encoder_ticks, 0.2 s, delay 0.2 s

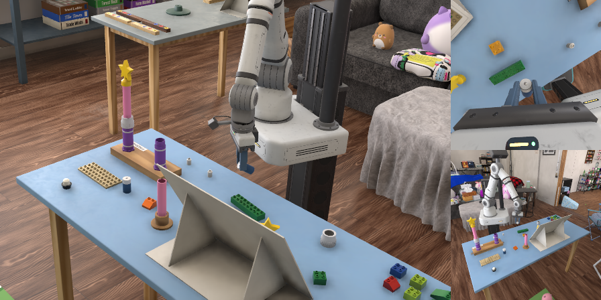R joints -47 21 127 2 36 -122, 322 288 130, -6 -4 -100, -21 -98 5, 25. Torso joints 479. Camera 1112 1711 1035, -40 -79 -47, -90 44 5
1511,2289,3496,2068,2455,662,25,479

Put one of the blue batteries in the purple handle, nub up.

1483,2189,3584,1493,2510,1362,19,479
